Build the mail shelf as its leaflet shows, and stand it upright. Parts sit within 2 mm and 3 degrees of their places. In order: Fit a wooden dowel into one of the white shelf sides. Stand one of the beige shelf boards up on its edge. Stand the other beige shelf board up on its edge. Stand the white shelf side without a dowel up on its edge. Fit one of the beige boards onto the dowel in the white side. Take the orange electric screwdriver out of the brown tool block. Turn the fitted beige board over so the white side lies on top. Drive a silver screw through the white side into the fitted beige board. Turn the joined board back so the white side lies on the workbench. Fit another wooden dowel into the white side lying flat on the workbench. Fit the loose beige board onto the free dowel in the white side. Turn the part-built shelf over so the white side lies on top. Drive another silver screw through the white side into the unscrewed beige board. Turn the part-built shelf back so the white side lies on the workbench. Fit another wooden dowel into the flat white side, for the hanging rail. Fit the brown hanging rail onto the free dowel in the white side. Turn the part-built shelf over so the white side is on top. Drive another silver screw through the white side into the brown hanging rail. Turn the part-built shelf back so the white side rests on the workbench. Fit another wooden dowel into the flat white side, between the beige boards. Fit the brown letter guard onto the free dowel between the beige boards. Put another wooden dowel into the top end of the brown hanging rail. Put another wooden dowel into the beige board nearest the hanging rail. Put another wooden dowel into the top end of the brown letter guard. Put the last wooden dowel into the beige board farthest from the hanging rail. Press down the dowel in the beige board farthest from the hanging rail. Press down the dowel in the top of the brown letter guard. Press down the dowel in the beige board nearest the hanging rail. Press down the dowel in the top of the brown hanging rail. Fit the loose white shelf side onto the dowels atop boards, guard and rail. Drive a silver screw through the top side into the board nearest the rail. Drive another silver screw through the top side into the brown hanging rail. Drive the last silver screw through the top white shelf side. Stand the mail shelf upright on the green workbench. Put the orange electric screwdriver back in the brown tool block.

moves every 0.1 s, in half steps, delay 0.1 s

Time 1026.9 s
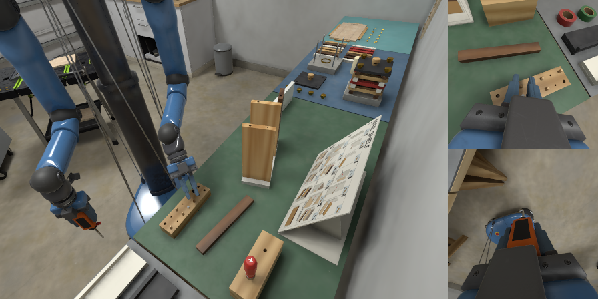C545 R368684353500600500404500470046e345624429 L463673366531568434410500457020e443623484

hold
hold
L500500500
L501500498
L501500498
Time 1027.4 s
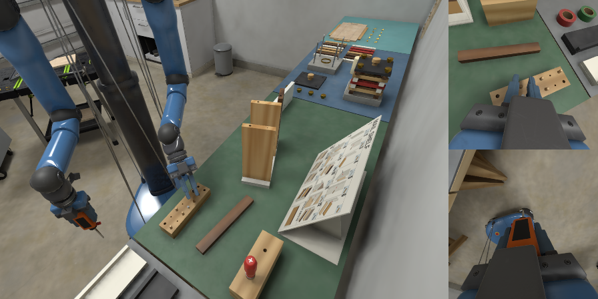C545 R368684353500600500404500470046e345624429 L463673366531568434410500457020e443623484

hold
hold
L499516502
L498532503
L499532502
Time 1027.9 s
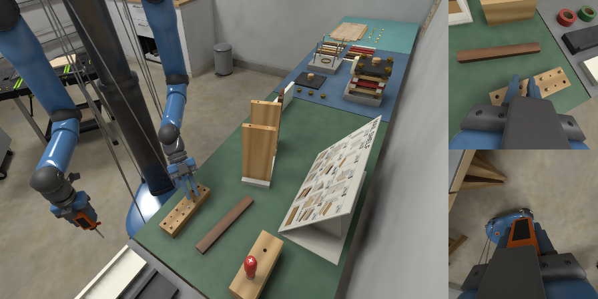C545 R368684353500600500404500470046e345624429 L463674365531568434410500457020e443623484

L500524500499500502500
hold
L501504503
hold
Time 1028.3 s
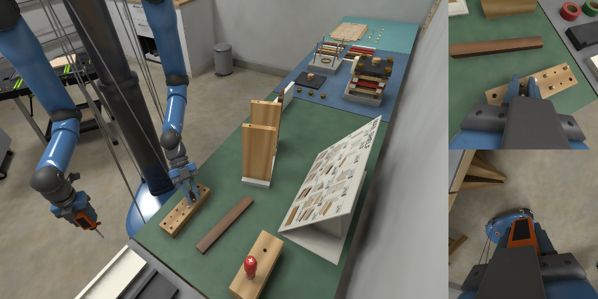C545 R368684353500600500404500470046e345624429 L463680366531568434410500457020e443623483

L499500502500500500480
hold
L500498500
hold
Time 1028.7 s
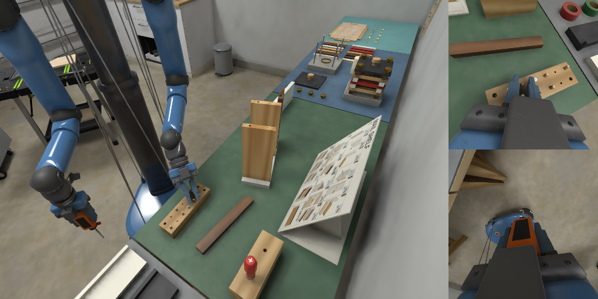C545 R368684353500600500404500470046e345624429 L463680366531568434410499457012e443623483

hold
hold
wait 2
L500480500
L503460502
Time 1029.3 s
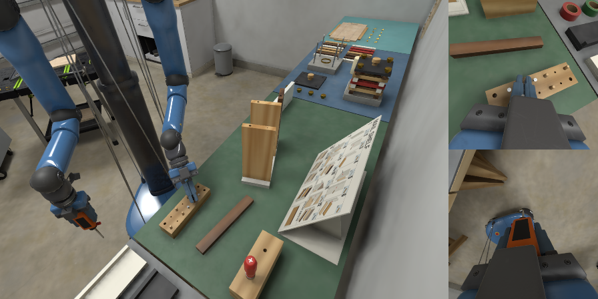C545 R368684353500600500404500470046e345624429 L463679366531568434410500457006e443623483

L516456512501492498500
L534460522501484498500
L561476543499472497500
L584496563501460498500
